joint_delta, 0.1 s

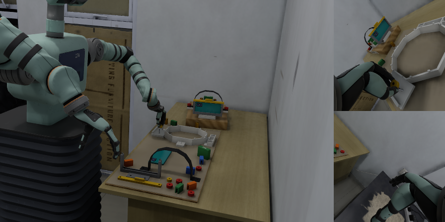R joints 3 132 -21 127 85 -23 59, 391 -400 306, 0 0 -100, 100 0 0, 81, tips 13 -10 103, 18 89 104, 3 90 105. L joints 14 83 -50 118 58 -95 158, 318 477 72, 0 0 -100, -28 -96 0, 11, tips 13 -27 104, 18 -52 106, 4 -48 104. Torso joints 293. Base. Camera 752 -1147 685, -23 92 -30, 96 26 6

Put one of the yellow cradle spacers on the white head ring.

L498494498493498501501490t503488496i499512496m499501499 B500500500
